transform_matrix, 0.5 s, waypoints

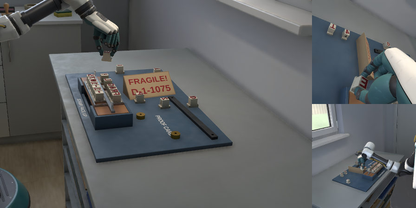R 505 -411 133, 0 0 -100, 84 -55 0, 8, tips 15 31 124, 16 65 125, 7 44 63, -10 42 56, -22 42 50. Base. Camera 1 -1655 548, 45 79 -41, 88 -47 5
matrix: 0.547 0.837 0.000 0.505 0.837 -0.547 -0.001 -0.411 -0.001 0.001 -1.000 0.133; gripper: 0.008; thumb: 0.015 0.031 0.124; index: 0.016 0.065 0.125; middle: 0.007 0.044 0.063; ring: -0.010 0.042 0.056; little: -0.022 0.042 0.050
base: 0.000 0.000 0.000

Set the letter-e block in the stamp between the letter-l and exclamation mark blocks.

matrix: 0.206 0.979 0.003 0.464 0.979 -0.206 0.007 -0.501 0.007 0.002 -1.000 0.118; gripper: 0.000; thumb: 0.016 0.044 0.120; index: 0.017 0.053 0.121; middle: 0.007 0.045 0.063; ring: -0.010 0.043 0.056
base: 0.001 -0.001 0.000
